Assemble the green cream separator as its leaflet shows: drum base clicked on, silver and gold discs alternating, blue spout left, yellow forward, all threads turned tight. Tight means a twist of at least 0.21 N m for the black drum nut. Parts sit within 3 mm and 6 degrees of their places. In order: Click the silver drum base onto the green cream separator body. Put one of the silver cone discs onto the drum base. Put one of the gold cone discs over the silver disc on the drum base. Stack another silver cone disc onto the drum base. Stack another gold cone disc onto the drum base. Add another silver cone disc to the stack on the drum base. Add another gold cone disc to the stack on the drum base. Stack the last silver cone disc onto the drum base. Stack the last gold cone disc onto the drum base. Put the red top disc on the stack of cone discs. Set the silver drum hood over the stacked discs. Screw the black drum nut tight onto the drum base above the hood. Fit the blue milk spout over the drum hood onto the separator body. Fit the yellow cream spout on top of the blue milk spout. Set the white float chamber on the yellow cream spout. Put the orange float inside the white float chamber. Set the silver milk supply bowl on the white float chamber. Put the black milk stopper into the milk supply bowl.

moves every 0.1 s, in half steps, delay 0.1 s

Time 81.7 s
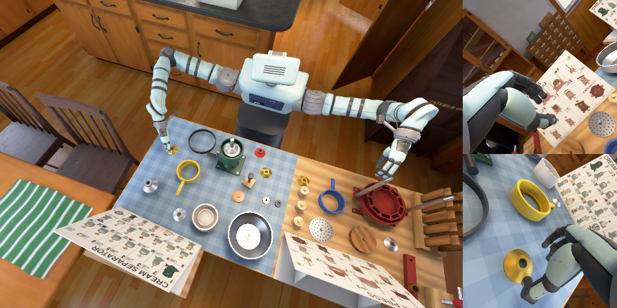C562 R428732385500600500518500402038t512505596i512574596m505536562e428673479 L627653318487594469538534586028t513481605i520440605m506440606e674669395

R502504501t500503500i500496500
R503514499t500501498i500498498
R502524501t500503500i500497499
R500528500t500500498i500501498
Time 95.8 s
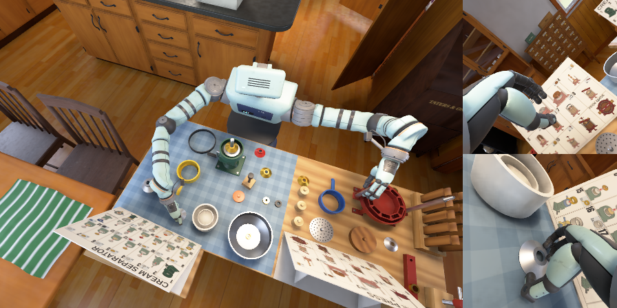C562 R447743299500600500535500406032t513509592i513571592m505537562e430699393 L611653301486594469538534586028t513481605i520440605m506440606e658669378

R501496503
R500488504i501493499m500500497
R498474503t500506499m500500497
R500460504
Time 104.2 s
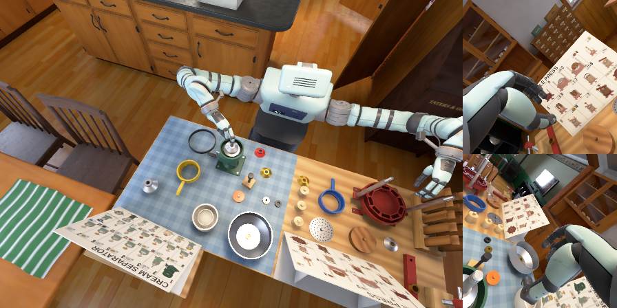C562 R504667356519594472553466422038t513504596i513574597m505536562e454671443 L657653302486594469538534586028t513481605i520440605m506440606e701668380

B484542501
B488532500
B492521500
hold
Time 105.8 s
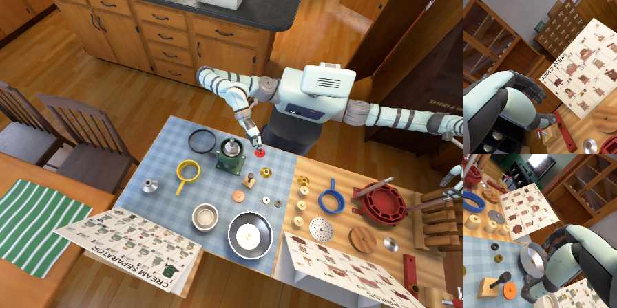C562 R528679355511596474537472412034t513507594i513571595m505536562e476671444 L676653303487594469538534586028t513481605i520440605m506440606e723668380

R532562499511534502500t500502501i500498500
R532560499511534502500t500499499i500501499
R532558499511534502500
R530560497511534502500t500499499
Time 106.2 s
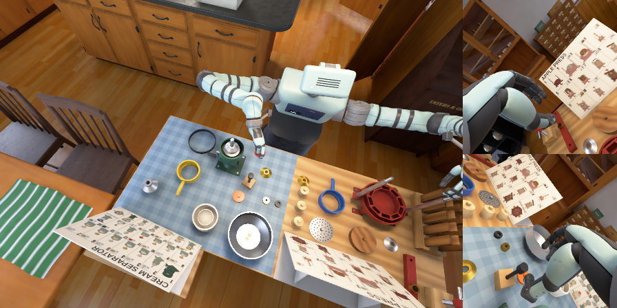C562 R535693354503598480514480403033t513508594i513571594m505536562e477671437 L676653302487594469538534586028t513481605i520440605m506440606e723668380

R530560497512536500500
R532560499510536499500
R532560499510534499500
R530560497511534497500
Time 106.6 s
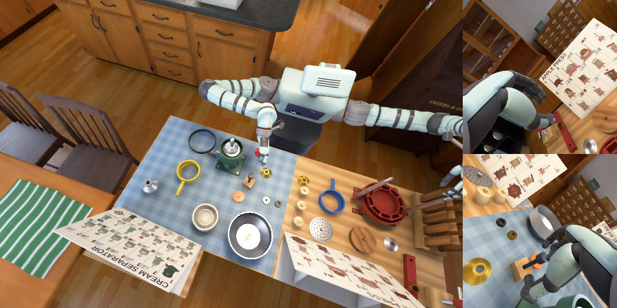C562 R542707354498599488487488402034t513507593i513572594m505536562e480671423 L676653302487594469538534586028t513481605i520440605m506440606e723668380

R529560499509534496500
R529560499509534496500
R529562499509534496500
R523564498508528495500
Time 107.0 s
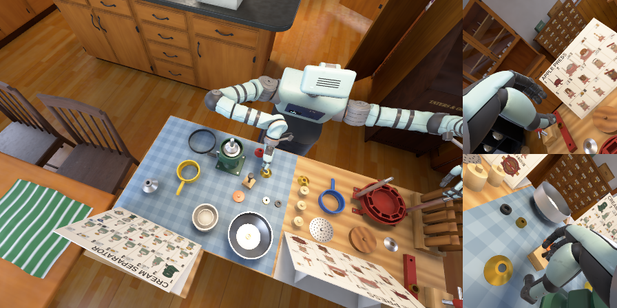C562 R548721353498600496462496407034t513507593i513572594m505536562e488672408 L676653302487594469538534586028t513481605i520440605m506440606e723668380

R514562500505520496500
R506536501504510498500
R501510503
R500498504
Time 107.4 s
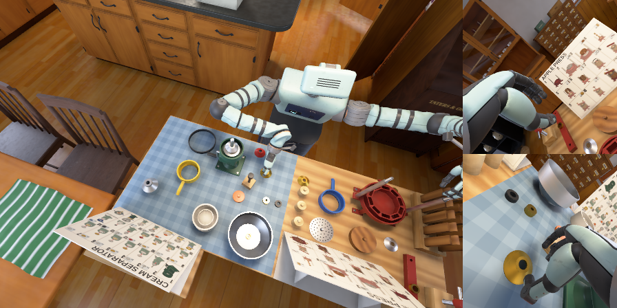C562 R551732352500600500451500413034t513507593i513572594m505536562e493675400 L676653302487594469538534586028t513481605i520440605m506440606e723668380

hold
R499498502
R499506502
R498516503498502499500
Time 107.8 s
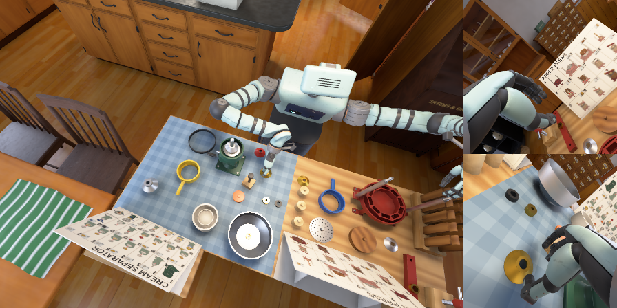C562 R551732353500600500451500413034t513507593i513572594m505536562e493675400 L676653302487594469538534586028t513481605i520440605m506440606e723668380

R498526503
R501534503
R501534503
R499528502
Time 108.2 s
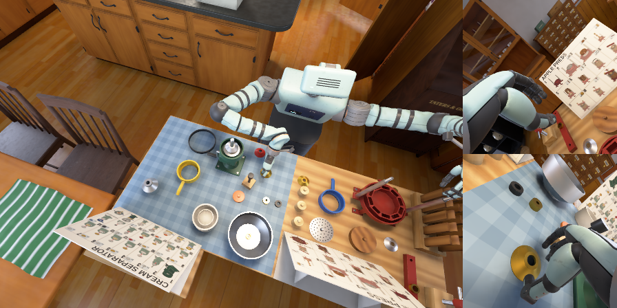C562 R551739353500600500451500413034t513507593i513572594m505536562e493679398 L676653302487594469538534586028t513481605i520440605m506440606e723668380

R499518502
R500512504
hold
hold
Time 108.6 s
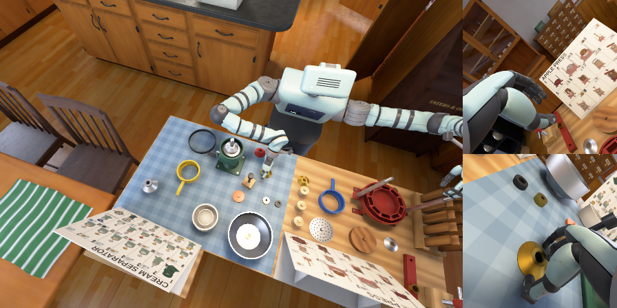C562 R551743353500600499451500413034t513507593i513572594m505536562e493682398 L676653303486594469538534586028t513481605i520440605m506440606e723668380

R499502502
hold
Rt500503498i500496498
R499504502t500506498i500494498
R499506502
Rt500501500i500498500
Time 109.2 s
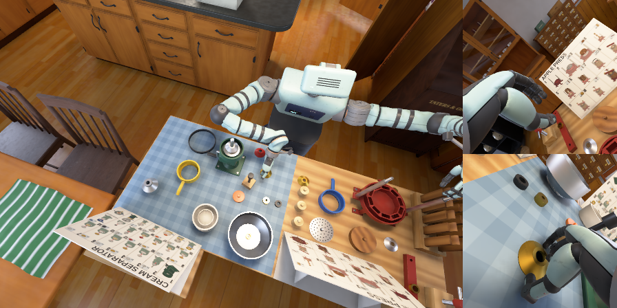C562 R551743353500600500451500413032t513508591i512571592m505536562e493683398 L676653303487594469538534586028t513481605i520440605m506440606e723668380

R497506501t500504500i501495500m500500499
R497506501t500506500i501492500m500500497
hold
R499498502m500500497
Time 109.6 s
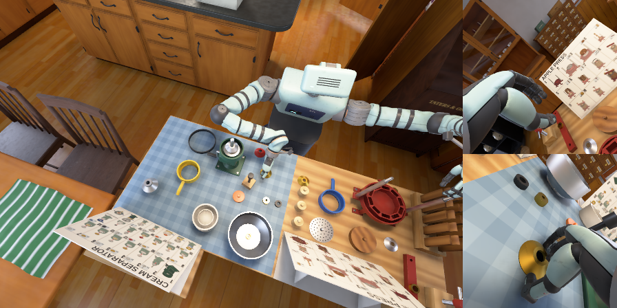C562 R551743353500600499451500413032t513509591i512571592m505537560e493683398 L676653303486594469538534586028t513481605i520440605m506440606e723668380

R499490502m500500497
R498476503
R498462503
R500454504m500500497
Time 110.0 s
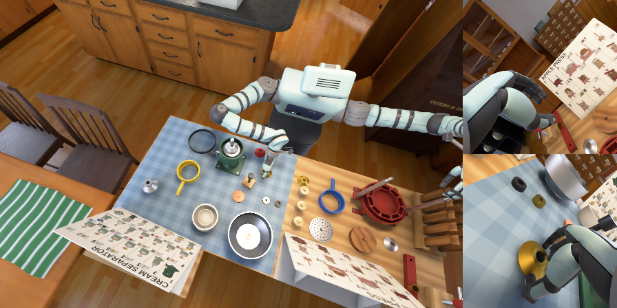C562 R551740353500600500451500413032t513508592i512571593m505537557e493681398 L676653302487594469538534586028t513481605i520440605m506440606e723668380

R498448503
R484438507500502500500
R468426510500504500500
R454416516500506500500m500501498
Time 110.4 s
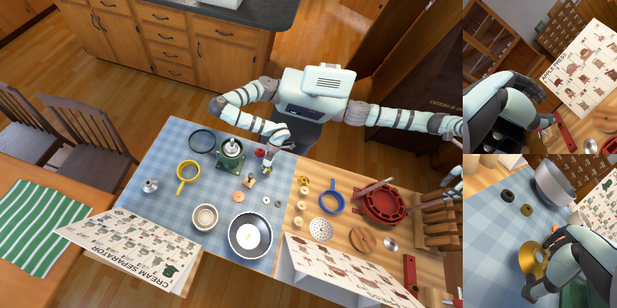C562 R549728353500600499450500414032t512508592i512571593m505537554e492674401 L676653302486594469538534586028t513481605i520440605m506440606e723668380

R445412520500508500500
R442412521500508500500
R443412519502506501500
R443412519502506501500
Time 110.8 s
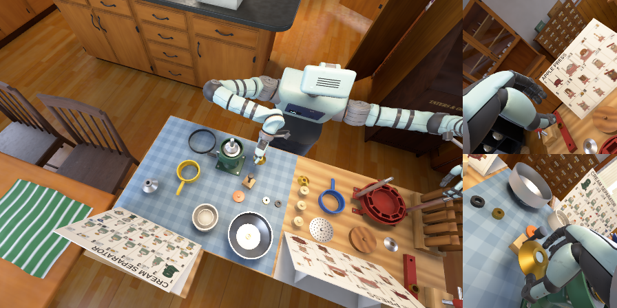C562 R537709357501600499445500416033t512508592i512571593m505538553e486665415 L676653303486594469538534586028t513481605i520440605m506440606e723668380

R443412519500508500500
R442412521499508502500
R441414519499508502500
R435422521500508500500
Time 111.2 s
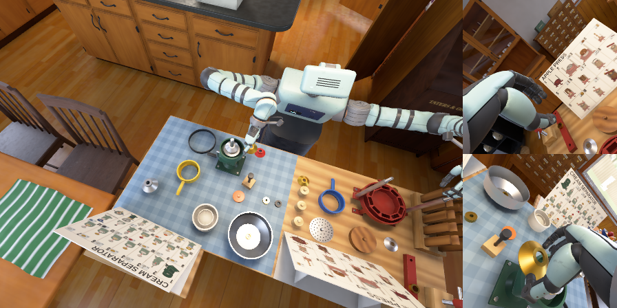C562 R524690361501600499441500419033t512508592i512571593m505538553e483660429 L676653303487594469538534586028t513481605i520440605m506440606e723668380

R431434523500506500500
R431462523499506502500
R438492520
R458516514502504501500
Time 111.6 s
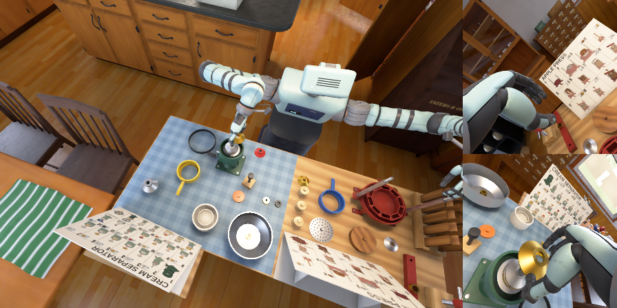C562 R510680365501600499437499422033t512508592i512571593m505538553e481660439 L676653303486594469538534586028t513481605i520440605m506440606e723668380

R480526509
R495516504
hold
hold
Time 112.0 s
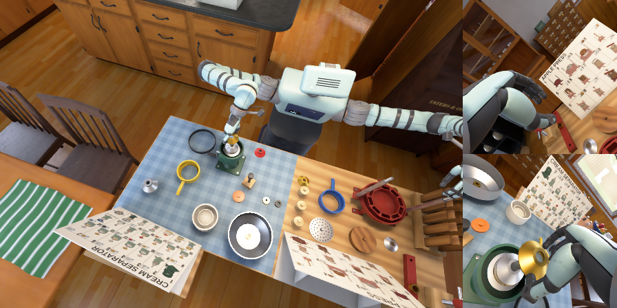C562 R506684367501600500436500423033t512508592i512571593m505538553e479663444 L676653302487594469538534586028t513481605i520440605m506440606e723668380

R501498503
hold
R502498501502500501500
R504500500503498502500
R503502502
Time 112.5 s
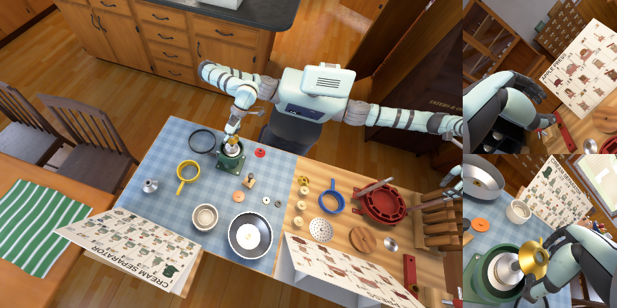C562 R506684367500600500436500423033t512508592i512571593m505538553e479662443 L676653303487594469538534586028t513481605i520440605m506440606e723668380

R502506504
R501512503
R501518503498500499500
R499520502492500490500
